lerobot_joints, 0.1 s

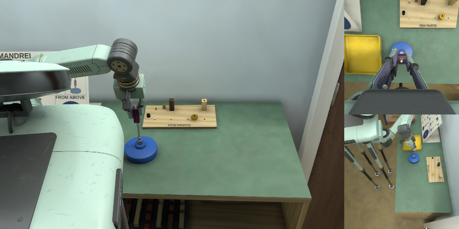R joints -32 116 48 125 62 107 83, 495 -196 187, 32 -3 -95, -11 -99 0, 18. Torso joints 609. Base. Camera -387 -277 830, 80 -3 -61, -7 -100 -4
{"j1.pos": -32.4, "j2.pos": 116.5, "j3.pos": 47.8, "j4.pos": 124.8, "j5.pos": 62.5, "j6.pos": 107.2, "j7.pos": 82.9, "grip.pos": 15, "t1.pos": 608.8, "forward.pos": 0.0, "left.pos": 0.0, "turn_left.pos": 0.0}

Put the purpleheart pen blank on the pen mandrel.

{"j1.pos": -32.8, "j2.pos": 113.8, "j3.pos": 51.8, "j4.pos": 130.5, "j5.pos": 65.7, "j6.pos": 103.6, "j7.pos": 80.4, "grip.pos": 0, "t1.pos": 608.9, "forward.pos": -0.1, "left.pos": -0.1, "turn_left.pos": 0.0}
